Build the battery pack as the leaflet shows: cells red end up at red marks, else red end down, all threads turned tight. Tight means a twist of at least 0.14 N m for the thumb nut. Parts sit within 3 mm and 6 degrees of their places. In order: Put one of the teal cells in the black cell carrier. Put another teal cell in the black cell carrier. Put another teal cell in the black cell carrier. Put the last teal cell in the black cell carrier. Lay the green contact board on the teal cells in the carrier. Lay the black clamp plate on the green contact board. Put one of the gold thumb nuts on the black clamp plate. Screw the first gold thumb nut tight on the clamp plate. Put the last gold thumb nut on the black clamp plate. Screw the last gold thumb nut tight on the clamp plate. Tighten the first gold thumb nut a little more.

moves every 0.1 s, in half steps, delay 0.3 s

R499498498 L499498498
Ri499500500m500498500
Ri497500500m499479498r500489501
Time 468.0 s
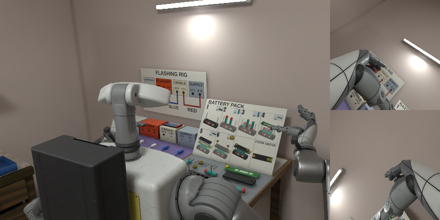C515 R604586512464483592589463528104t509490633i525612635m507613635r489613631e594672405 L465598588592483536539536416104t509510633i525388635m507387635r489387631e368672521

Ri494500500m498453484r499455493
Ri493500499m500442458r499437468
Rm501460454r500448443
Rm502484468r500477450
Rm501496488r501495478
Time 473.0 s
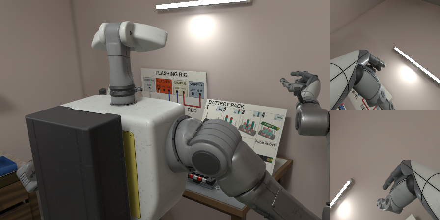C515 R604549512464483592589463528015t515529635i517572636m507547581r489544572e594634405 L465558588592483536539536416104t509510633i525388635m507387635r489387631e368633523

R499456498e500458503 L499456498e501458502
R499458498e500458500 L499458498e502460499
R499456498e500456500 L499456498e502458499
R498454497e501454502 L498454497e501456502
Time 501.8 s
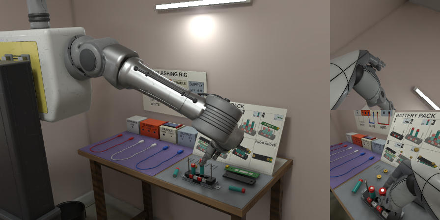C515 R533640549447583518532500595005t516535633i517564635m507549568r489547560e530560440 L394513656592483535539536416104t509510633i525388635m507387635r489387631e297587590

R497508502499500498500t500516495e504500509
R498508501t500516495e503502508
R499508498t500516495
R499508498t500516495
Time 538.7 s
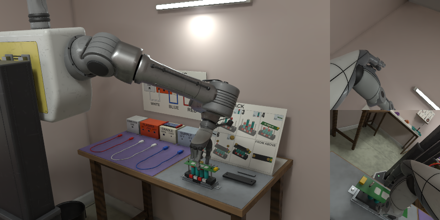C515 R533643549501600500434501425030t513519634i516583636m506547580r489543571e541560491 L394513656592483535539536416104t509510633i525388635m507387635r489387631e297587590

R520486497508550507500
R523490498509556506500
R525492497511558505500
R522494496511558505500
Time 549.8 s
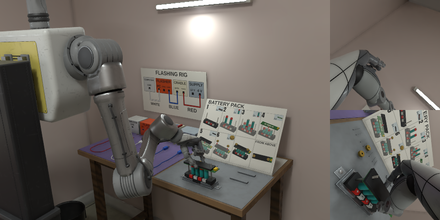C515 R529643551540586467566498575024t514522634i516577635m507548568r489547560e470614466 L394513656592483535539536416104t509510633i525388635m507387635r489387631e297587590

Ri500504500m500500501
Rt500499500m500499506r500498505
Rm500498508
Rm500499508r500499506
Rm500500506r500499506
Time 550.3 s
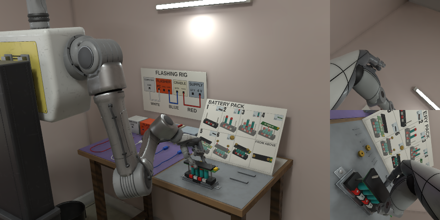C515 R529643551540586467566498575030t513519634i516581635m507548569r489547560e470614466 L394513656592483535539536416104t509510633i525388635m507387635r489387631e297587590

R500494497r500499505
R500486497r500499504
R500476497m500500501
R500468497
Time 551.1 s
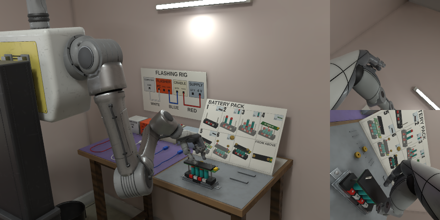C515 R529638551540586467566498575029t513519634i516582635m507547580r489544571e470614467 L394513656592483535539536416104t509510633i525388635m507387635r489387631e297587590

hold
Rt500499500i500501500m500500501
Rt499494501i501508501m500501510
Rt497484502i501518502m499512534
Rt496476500i506524500m499543550
Rt497478498i505517499m500556541
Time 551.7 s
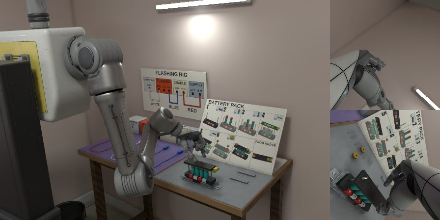C515 R529636551540586467566498575029t513519634i516582635m507547580r489544571e471614468 L394513656592483535539536416104t509510633i525388635m507387635r489387631e297587590

Ri504512497m501549519
Ri504506499m501528503
hold
R500498497
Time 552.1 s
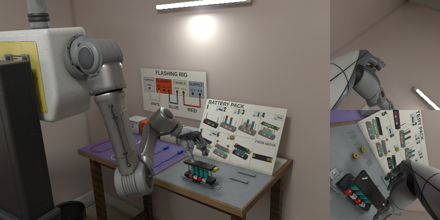C515 R529636551540586467566498575084t509495635i521607636m506584632r489544571e471614468 L394513656592483535539536416104t509510633i525388635m507387635r489387631e297587590

R500492500502498499500t501504501i501498501m500495500
R500480503503492500500t501508501i501494501m500491500
R499474506504482505500t502510500i500491500m500489500
R498476511503468508500t502510500i500490500m500489500
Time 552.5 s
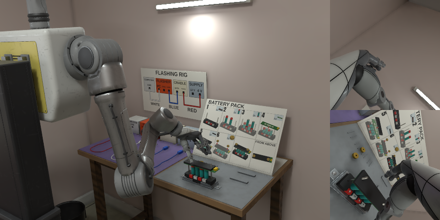C515 R529636551540586467566498575104t509490633i525612635m507612635r489544571e471614468 L394513656592483535539536416104t509510633i525388635m507387635r489387631e297587590

R499484516504456509500t502509499i500490499m500489500
R500492520507448512500t502509500i500490500m500489500
R499498523506442515500t502510500i500490500m500489500e577462449
R499502523505440516500t502510500i500490500m500489500
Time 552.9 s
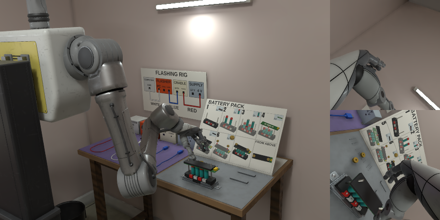C515 R529632553542587474555498583083t511502634i525602636m506600635r489544571e474613465 L394513656592483535539536415104t509510633i525388635m507387635r489387631e297587590

R499506523503440518500t502511500i500489500m500489500
R501510524503442518500t502510500i500489500m500490500
R502512526500442517500t501509500i500489500m500495500
R502514526497440517500t501508500i500495500m500495500
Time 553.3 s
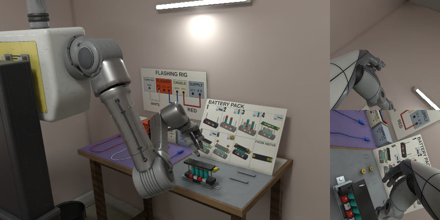C515 R529631559540591493518499598058t513514634i526589635m506585635r489544571e489606456 L394513656592483535539536416104t509510633i525388635m507387635r489387631e297587590

R502516526496440518500t500502500i500495500m500496500
R502518526495442516500t500502500e594426533
R505518526493442515500t500499500i500499500m500499500e582434551
R503520528492440516500t500505499i500498499m500497499r500500499e571444570
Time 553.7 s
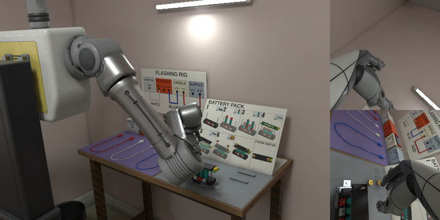C515 R528634566530595507476500597035t514525634i526576635m506576635r489544571e509593453 L394513656592483535539536416104t509510633i525388635m507387635r489387631e297587590

R502522530491440514500t500501500i500499500m501500500r500499500e556458586
R502524530489442513500t500501500i500499500m500499500e539474598
R501526532488442511500t500506499i500496499m500497499r500500498e523486609
R499528533486442508500t500501500i500499500m500501500r500501500
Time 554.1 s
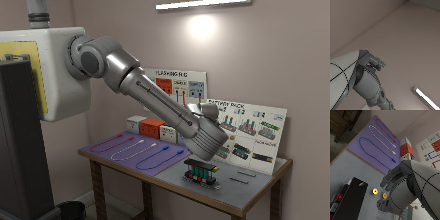C515 R528639572516598512437501578030t515527634i526574635m506572635r489544571e527579462 L394513656592483535539536416104t509510633i525388635m507387635r489387631e297587590

R498532531485444506500t500503500i500499500m500499500
R499536528486450505500t499497501i500502501m500503501r500500501
R498536521490462503500
R499532513493476500500
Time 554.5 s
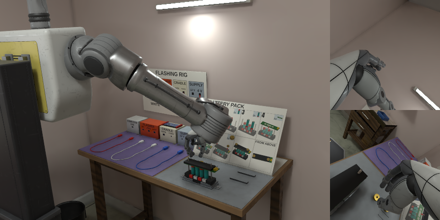C515 R528645579504600508411500545023t515531633i526570635m507570634r489543570e532576483 L394513656592483535539536416104t509510633i525388635m507387635r489387631e297587590

R499524506494486499500
hold
R499502498
hold
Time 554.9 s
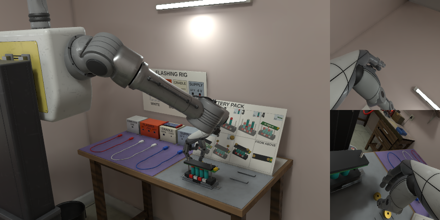C515 R528653584500600502402500518028t515529634i526572636m507573635r489544571e530576502 L394513657592483535539536415104t509510633i525388635m507387635r489387631e297587589

hold
hold
R499510498
R499520498
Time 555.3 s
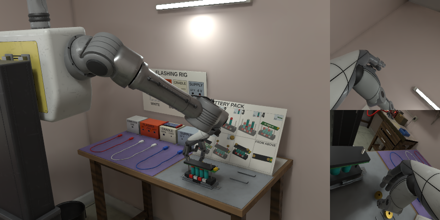C515 R527655584500600500401500515028t515529634i526572636m507573635r489544571e529576505 L394513656592483535539536416104t509510633i525388635m507387635r489387631e297587589

R498526497
R499522498
R499514498
hold
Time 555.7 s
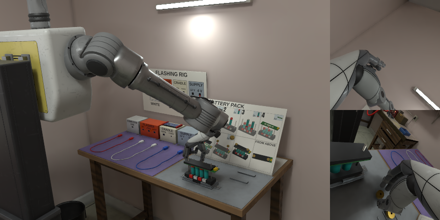C515 R527658584500600500401500515028t515529634i526572636m507573635r489544571e528577506 L394513656592483535539536416104t509510633i525388635m507387635r489387631e297587589

hold
hold
Rt501504500i500496500m500496500
Rt501505500i500495500m500495500
Rt501505500i500494500m500495500
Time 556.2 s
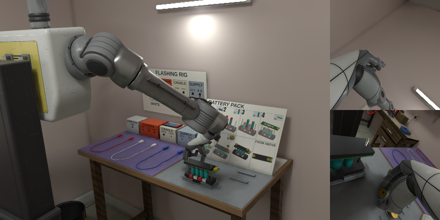C515 R527660584500600500401500515028t515529634i526572636m507573635r489544571e527578507 L394513656592483535539536416104t509510633i525388635m507387635r489387631e297587589

Rt501504500i500494500m500495500
Rt501504500i500494500m500495500
Rt500499500i500499500m500495500
Rt500502499i499497499m500499499
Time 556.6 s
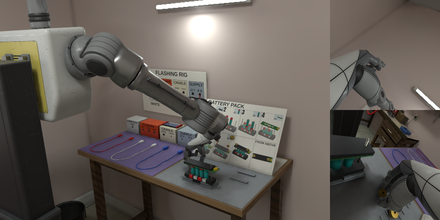C515 R527660584500600500401500515018t516533634i526567636m507568635r489544571e527578507 L394513656592483535539536416104t509510633i525388635m507387635r489387631e297587589

Rt501509498i499495498m500497498r500500499
Rt501513497i499494498m500497498r500500497
Rt501511497
R498490497t501510497i499494498m500496498r500500497
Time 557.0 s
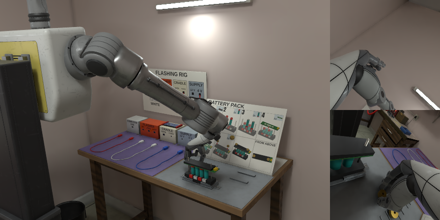C515 R527660584500600500401500515016t516533634i526565636m507565635r489544571e527578507 L394513656592483535539536416104t509510633i525388635m507387635r489387631e297587589

R499476496t501510497r500500497
R503460490501494502500t501510497r500500497
R504444482501484502500
R510432466500472500500t501511497r500501497
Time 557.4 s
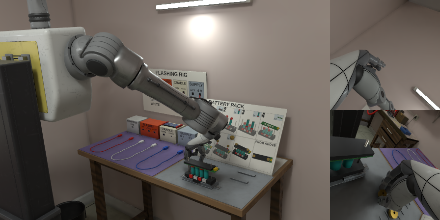C515 R527659584500600500401500515014t516535634i526564636m507565635r489544567e527578507 L394513656592483535539536416104t509510633i525388635m507387635r489387631e297587589

R513430451498458501500t501512497i499493498m499495498
R518436440498448501500t501514496i498492498m499494498r500501497
R518448437498444501500t501514496
R518458437498444501500t501514496i498491497r500501498
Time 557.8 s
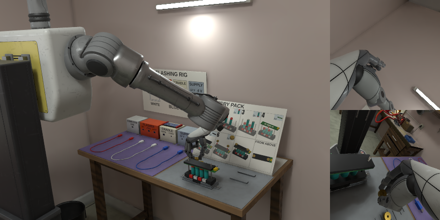C515 R529647579501600501400501500014t516535634i526564636m507565635r489544564e532574502 L394513656592483535539536416104t509510633i525388635m507387635r489387631e297587589

R518466437498444501500t501514496
R520470436497442500500t501514496r499501499e523460488
R519476434497442500500t501514496e530444490
R520482436497444502500t501514496e528440491
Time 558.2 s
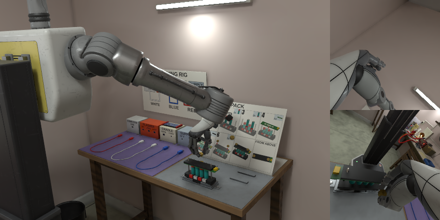C515 R533637566500600502408501461013t516535634i526564636m506564635r489545561e537566497 L394513656592483535539536416104t509510633i525388635m507387635r489387631e297587589

R518486437497444502500t501514496r500501500e523446488
R516490441497448500500t501514496e519452486
R514496448499456498500t501514496e514462485
R512500459498466501500t501514496
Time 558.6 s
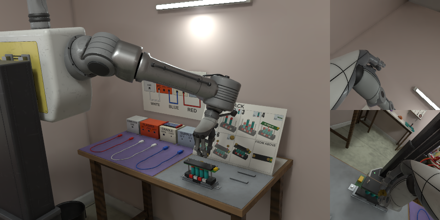C515 R537633553500600501431501427013t516535634i526564636m506564635r488546560e543556493 L394513656592483535539536416104t509510633i525388635m507387635r489387631e297587590

R507506472498476501500t501514496
R503508483500486500500t500514496
Rt500514496
Rt500514496
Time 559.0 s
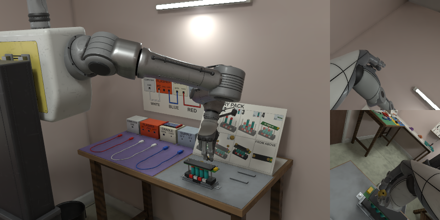C515 R540632543499600501456500410013t516535634i526564636m506564635r489547560e546548489 L394513656592483535539536416104t509510633i525388635m507387635r489387631e297587589

R499498498t500514496
Rt500514496
R499500498499500498500t500514495
R498502501496500495500t500514495
R497506502496500495500t500514496
R498508501t500514496
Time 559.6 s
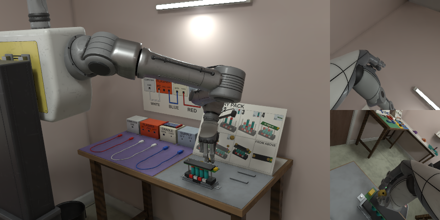C515 R540633542500600501459500409013t516535634i526564636m506564635r489547560e546548488 L394513656592483535539536416104t509510633i525388635m507387635r489387631e297587589

R499510498t500514496
R499510498t500514496
R499510498t500514496
R500510497t500514496
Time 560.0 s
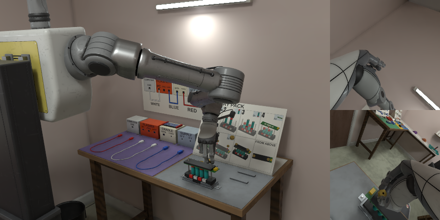C515 R540635542502600499459500409013t516535634i526564636m506564635r489547560e545549490 L394513656592483535539536416104t509510633i525388635m507387635r489387631e297587589

R499510498t500514496
R499506498t500514496
Rt500514496
Rt500514496
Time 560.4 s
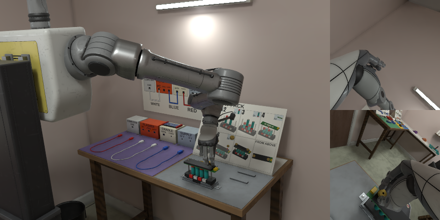C515 R540637542502600499459500409013t516535634i526564636m506564635r489547560e545551490 L394513656592483535539536416104t509510633i525388635m507387635r489387631e297587589

Rt500514496
Rt499514496
Rt499514495
R499496498501502502500t499514495
R499496498501504502500t499514495
R499496498503506500500t499514496
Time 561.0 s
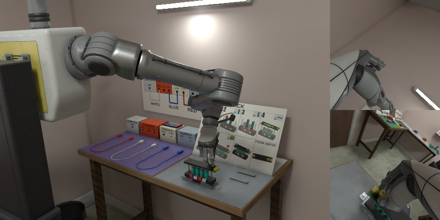C515 R540638542502600499459500409013t516535634i526564636m506564635r489547560e545551490 L394513656592483535539536416104t509510633i525388635m507387635r489387631e297587589

R499496498503512500500t499514496
R500496497501520502500t499514496
R500496497501538502500t499514496
R499496498501558502500t499514496
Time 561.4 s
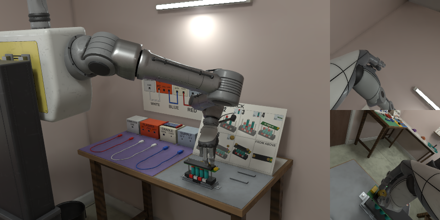C515 R540638542501600500456500410013t516535634i526564636m506564635r489547560e545551490 L394513656592483535539536416104t509510633i525388635m507387635r489387631e297587589

R499496498503582500500t499514496
R500498497502602499500t499514496m500495498
R499498496500614500500t499514496e501488434
R499498496503616500500t499514495
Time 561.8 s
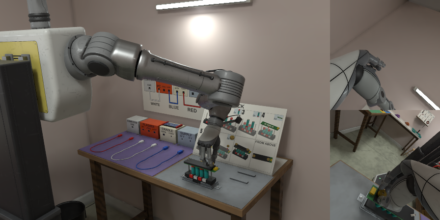C515 R540638542500600500429500429013t516535634i526564636m506564635r489547560e545551487 L394513656592483535539536415104t509510633i525388635m507387635r489387631e297587589

R499496498503616500500t499514495
R499496498503616500500t499514495
R498496497504614499500t499514496e490464413
R498498497504612499500t499514496
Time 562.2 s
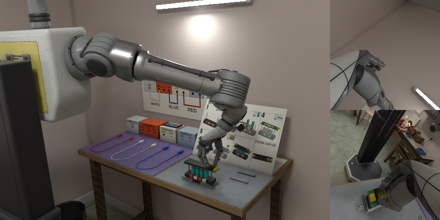C515 R540638542501600499400501503013t516535634i526564636m506564635r489547560e545549473 L394513656592483535539536415104t509510633i525388635m507387635r489387631e297587590

R498498497504602499500t499514496
R498496497504586499500t499514496
R496498498504576499500t498514496e477508445
R491498502504574499500t498514496e451568430
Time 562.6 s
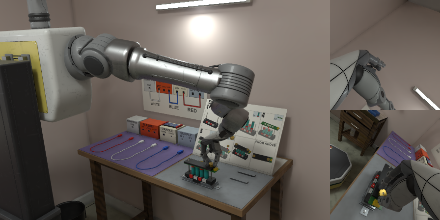C515 R540639542501600498434502575013t516535634i526564636m506564635r489547560e543543455 L394513656592483535539536416104t509510633i525388635m507387635r489387631e297587589

R491496502504578499500t498514496e426612423
R494498499503584498500t498514495e407636431
R496498501503596498500t499515495
R497498502502608496500t498515495
